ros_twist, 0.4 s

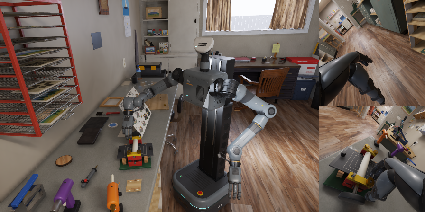R 595 -110 866, 0 0 -100, 65 76 -1, 45, tips 11 9 124, 26 71 124, 6 71 124, -13 40 67. L 242 435 634, 0 -1 -100, -71 -70 1, 96, tips 17 13 122, 29 -106 123, 6 -107 125, -18 -107 121. Base. Camera 1053 929 1568, -51 -76 -41, -82 57 -4

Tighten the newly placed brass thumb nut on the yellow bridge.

right_twist: {linear: {x: 0.002, y: 0.005, z: 0.001}, angular: {x: 0.00, y: 0.00, z: 0.00}}
right_gripper: {position: 0.032}
right_thumb: {thumb_x: 0.008, thumb_y: 0.023, thumb_z: 0.000}
right_index: {index_x: 0.000, index_y: 0.000, index_z: 0.000}
right_middle: {middle_x: 0.000, middle_y: 0.000, middle_z: 0.000}
right_ring: {ring_x: 0.000, ring_y: 0.000, ring_z: 0.000}
left_twist: {linear: {x: -0.002, y: 0.001, z: -0.001}, angular: {x: 0.00, y: 0.00, z: 0.00}}
left_gripper: {position: 0.096}
left_thumb: {thumb_x: 0.000, thumb_y: 0.000, thumb_z: 0.000}
left_index: {index_x: 0.000, index_y: 0.000, index_z: 0.000}
left_middle: {middle_x: 0.000, middle_y: 0.000, middle_z: 0.000}
left_ring: {ring_x: 0.000, ring_y: 0.000, ring_z: 0.000}
cmd_vel: {linear: {x: 0.000, y: 0.000}, angular: {z: 0.006}}
